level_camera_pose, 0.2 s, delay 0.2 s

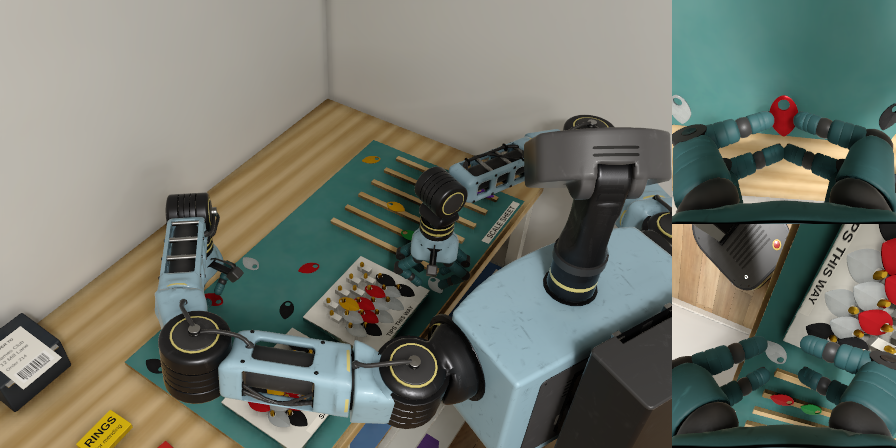R 158 976 864, -1 100 -2, -98 -1 17, 28, tips 19 -22 109, 19 22 109, -19 22 109, -19 -22 109. L -263 977 831, -3 100 2, -49 0 -87, 16, tips 18 16 109, 19 -16 109, -19 -6 108, -19 6 108. Base. Camera 1023, -1 69 72, 100 2 0
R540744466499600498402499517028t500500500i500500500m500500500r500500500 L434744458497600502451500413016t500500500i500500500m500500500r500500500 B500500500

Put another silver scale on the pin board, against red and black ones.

R545747468501600497403500477028i500501500 L452743458500600503403500477001t500497499i500505498m500502499r500498499
